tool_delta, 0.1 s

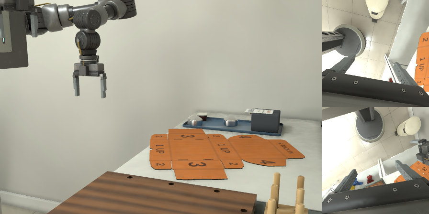R -474 1 1221, 0 100 0, 60 0 80, 110. L -279 234 1396, 0 100 0, 92 0 -38, 110. Base. Camera 410, 0 20 98, 100 0 0

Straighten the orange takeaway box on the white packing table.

R496503501500500500500 L502503502501500500500 B532501555
